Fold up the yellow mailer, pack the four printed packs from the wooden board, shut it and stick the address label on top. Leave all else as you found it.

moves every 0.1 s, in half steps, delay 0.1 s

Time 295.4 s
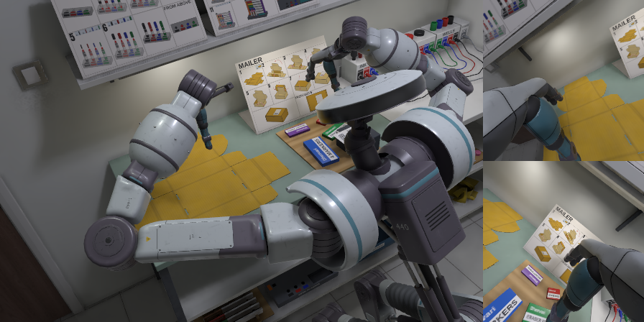C540 R550710602500600500440500580119t521486652i530630654m506630655e661720587 L439698522499600500560501420119t522514652i530370654m506370654e403688407

hold
B499501499
B497504498
B493508495
B489513492
B485517490
B482521488
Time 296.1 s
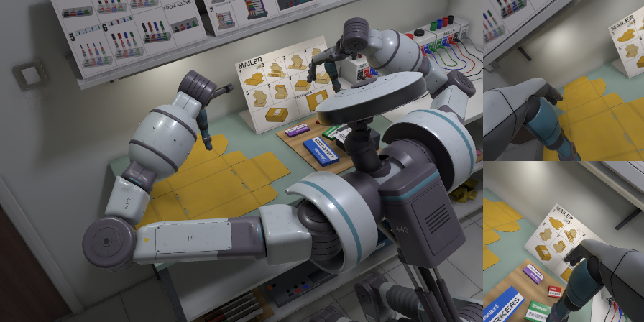C540 R551710599500600499441500581119t521486652i530630654m506630655e662720582 L439698521499600500559500419119t522514652i530370654m506370654e402688406

B479524485
B476528483
B473531481
B471534480
B469537478
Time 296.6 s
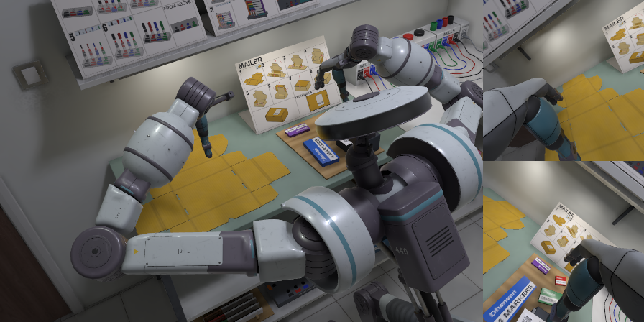C540 R556710584500600500446500584119t521486652i530630654m506630655e666720561 L440698511499600500555500416119t522514652i530370654m506370654e397688399

B467539477
B466540475
B465541475
B465542475
B465542475
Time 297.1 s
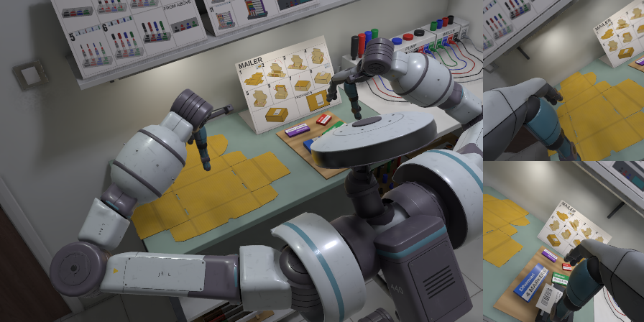C540 R563710560500600500453500588119t521486652i530630654m506630655e671720529 L441697497500600500548501412119t522514652i530370654m506370654e389688389

B465542474
B465541475
B466540476
B467538477
B469536478
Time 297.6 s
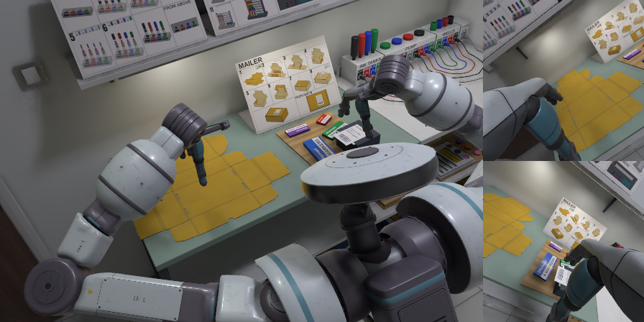C540 R568710534500600500461500592119t521486652i530630654m506630655e672720494 L441697482500600500540501408119t522514652i530370654m506370654e380688379

B471534479
B474531481
B476528483
B479524486
B482521488
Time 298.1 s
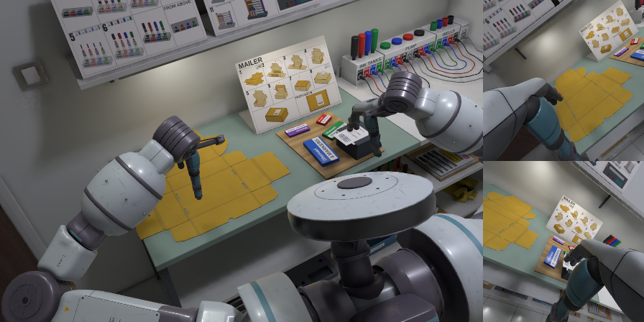C540 R570710513500600500468500595119t521486652i530630654m506630655e671720465 L440697471500600501533501406119t522514652i530370654m506370654e371688372

B486517490
B489513492
B493508495
hold
hold
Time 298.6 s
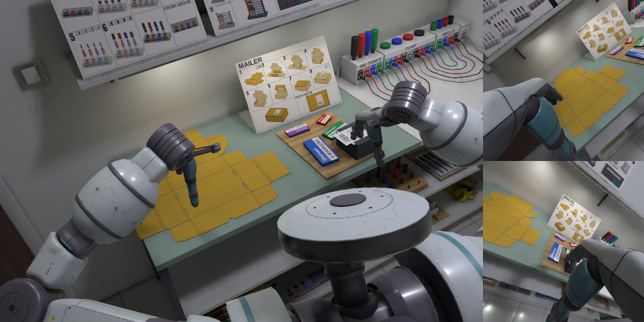C540 R570710503500600500471500596119t521486652i530630654m506630655e670720452 L439697465500600501530501405119t522514652i530370654m506370654e367688369

hold
E502505
E509521
E518540
E522549
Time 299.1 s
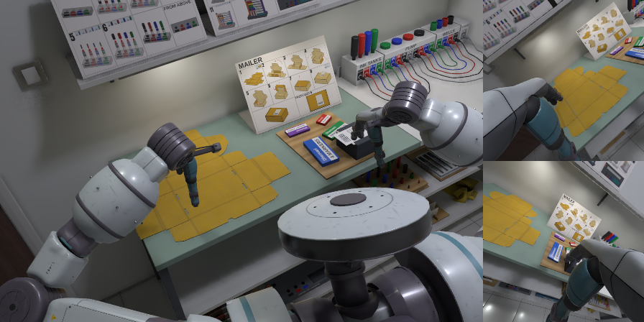C540 R570710503500600500471500596119t521486652i530630654m506630655e670720452 L439698465500600501530501405119t522514652i530370654m506370654e367688369

E517539
hold
hold
hold
hold
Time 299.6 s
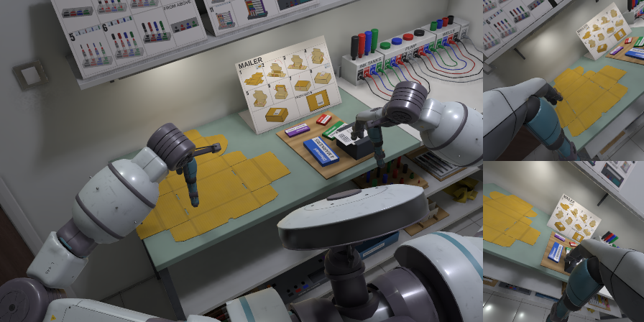C540 R570710503500600500471500596119t521486652i530630654m506630655e670720452 L439698465500600501530501405119t522514652i530370654m506370654e367688369

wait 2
L491506508t500499500i500501500m500502500
L481514515498498499500t500495501i500505501m500505500
L464526529496496499500t500492501i500507501m500508500
L450538541494494498500t500492501i500507501m500505500
L433548553495494496500t500494500i500505500m500505500
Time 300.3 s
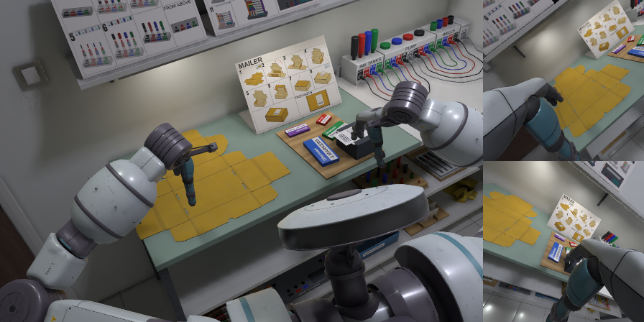C540 R570710503500600500471500596119t521486652i530630654m506630655e670720452 L435700468500600499531499405113t522509653i530376655m506375654e367690368

L425554560495492496500t500499500i500499500m500501500
L420556563494492498500t500493501i500503500m500503500e499520502
L419558565492492498500t499499500i500501500e501516509
L419558565494492498500t500498500i500501500m500501500e503516511
L419558565494492498500t500493500i500503500m500503500
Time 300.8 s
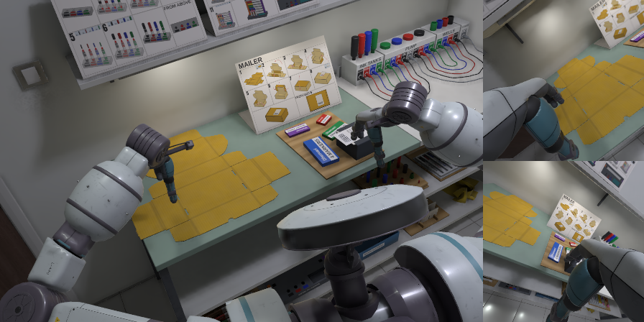C540 R570710503500600500471500596119t521486652i530630654m506630655e670720452 L417713483503600493537492407099t522500654i530381655m506380654e367695369

L419558565494492498500t500501500i500499500m500501500
L421560565494492498500i500501500m500501500
L423562566494492498500
L427564565496492499500e512518535
L437570562498494499500e513516538
